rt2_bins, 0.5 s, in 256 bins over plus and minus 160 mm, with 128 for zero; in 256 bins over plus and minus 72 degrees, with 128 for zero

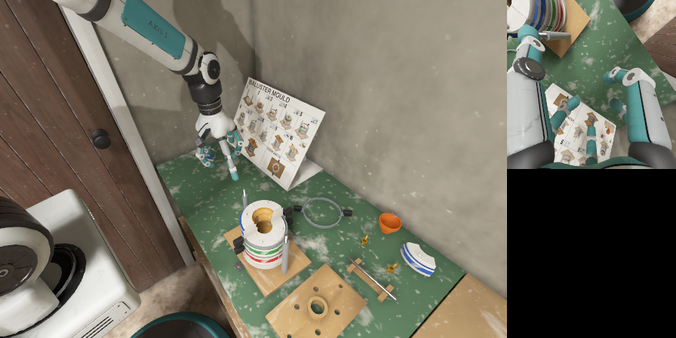R 513 99 216, 5 -4 -100, 36 93 -2, 139, tips 0 -108 137, 39 -13 146, 24 33 147, -50 68 146, -27 -9 147. Base. Camera 207 -376 645, 50 56 -66, 71 -70 -6

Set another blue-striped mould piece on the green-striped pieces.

0 169 228 116 130 132 151 30 128 128 128 128 128 128 128 128 128 128 128 128 128 128 128 128 128 128
